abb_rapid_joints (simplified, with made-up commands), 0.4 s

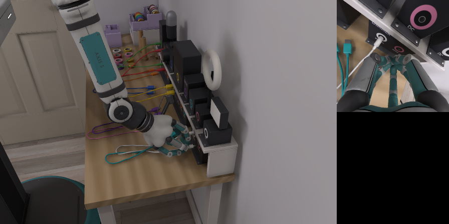R joints 32 69 97 -42 -34 121, 648 -262 61, 72 -1 -70, -23 -95 -22, 9, tips 0 -13 145, 10 -4 144, 6 9 144, -7 12 145, -11 -5 144. Torso joints 820. Base. Camera 469 -896 682, 16 78 -60, 97 -22 -2
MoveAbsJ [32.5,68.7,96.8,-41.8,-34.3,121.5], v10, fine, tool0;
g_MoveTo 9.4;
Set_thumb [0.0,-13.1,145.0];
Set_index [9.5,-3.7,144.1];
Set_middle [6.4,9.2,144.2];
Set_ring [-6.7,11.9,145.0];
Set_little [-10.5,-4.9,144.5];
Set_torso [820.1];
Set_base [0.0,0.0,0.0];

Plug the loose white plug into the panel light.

MoveAbsJ [32.9,69.0,96.3,-44.4,-34.8,122.3], v30, fine, tool0;
g_MoveTo 10.2;
Set_thumb [0.0,-15.2,147.0];
Set_index [14.5,-4.7,147.1];
Set_middle [8.4,12.2,147.2];
Set_ring [-9.7,11.9,147.1];
Set_little [-15.4,-4.9,147.7];
Set_base [0.1,0.0,0.0];
